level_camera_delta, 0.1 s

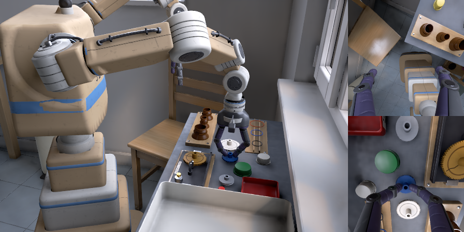R 172 523 833, 1 100 0, -97 1 26, 13, tips 0 -15 145, 0 14 146. L 9 389 1166, 0 100 0, 19 0 -98, 126, tips 0 75 146, 0 -74 147. Base. Camera 1311, 0 43 90, 100 0 0

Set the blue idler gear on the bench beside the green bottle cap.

R500497500500500500515t500494500i500508500 L500500500500500500500 B500500500
